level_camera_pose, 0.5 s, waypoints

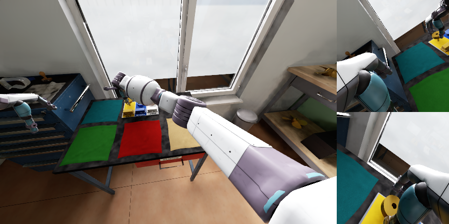R -321 559 695, 0 100 0, -22 0 98, 50, tips 21 21 153, 30 91 155, 6 91 155. L -593 396 358, 0 100 0, 17 0 -99, 119, tips 21 13 152, 30 -130 154, 6 -130 154. Base. Head -10 45. Camera 1427, 0 71 71, 100 0 0
R420640424500600500478500598050t500500500i500500500m500500500 L352599340500600500517500401119t500500500i500500500m500500500 B500500500 E500500

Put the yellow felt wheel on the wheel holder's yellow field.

R420643424500600500478500598035t502518497i500489498m500494499 E501500
